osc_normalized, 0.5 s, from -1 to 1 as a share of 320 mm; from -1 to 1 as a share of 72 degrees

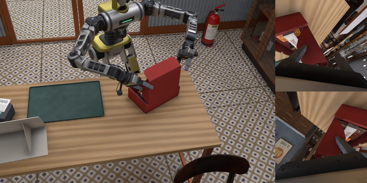R 610 -211 209, 42 71 -56, -74 -9 -67, 95. L 599 62 210, 48 -67 -56, 74 -2 67, 95. Base. Camera 1503 -979 1377, -55 44 -71, 58 81 5

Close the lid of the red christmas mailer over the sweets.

[-0.073, 0.020, -0.045, -0.003, -0.001, 0.057, 0.07, -0.075, -0.027, -0.045, 0.003, -0.002, -0.064, 0.07, 0.000, 0.000, 0.000]
